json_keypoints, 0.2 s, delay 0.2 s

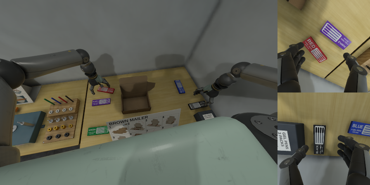R 360 -566 900, 4 5 -100, 99 14 5, 82, tips 0 -53 145, 23 47 146, 0 47 146, -23 47 146. L 606 201 910, -1 0 -100, -49 87 0, 110, tips 0 66 145, 23 -62 147, 0 -62 147, -23 -62 147. Base. Head -12 58. Camera 122 -16 1540, 52 -11 -85, -21 -98 0
{"right": {"points": [355.6, -572.2, 1019.6, 309.9, -573.6, 897.5, 410.7, -559.2, 902.2], "thumb": [0.0, -52.5, 144.7], "index": [23.0, 46.5, 146.2], "middle": [0.0, 47.0, 146.3], "ring": [-23.0, 46.7, 146.2]}, "left": {"points": [606.8, 201.2, 1030.4, 574.2, 257.8, 910.6, 638.0, 144.5, 910.2], "thumb": [0.0, 65.7, 145.4], "index": [23.0, -61.6, 146.6], "middle": [0.0, -62.1, 146.7], "ring": [-23.0, -61.7, 146.6]}, "base": [0.0, 0.0, 0.000], "head": [-0.207, 1.011]}

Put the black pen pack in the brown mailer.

{"right": {"points": [352.3, -596.3, 1011.4, 305.8, -595.8, 891.4, 398.3, -593.9, 891.3], "thumb": [0.0, -45.3, 144.6], "index": [23.0, 44.2, 146.2], "middle": [0.0, 44.3, 146.3], "ring": [-23.0, 44.4, 146.2]}, "left": {"points": [631.9, 197.1, 1025.5, 591.9, 240.5, 906.2, 670.0, 155.6, 904.9], "thumb": [0.0, 57.9, 144.4], "index": [23.0, -53.4, 146.5], "middle": [0.0, -53.9, 146.6], "ring": [-23.0, -52.5, 146.4]}}
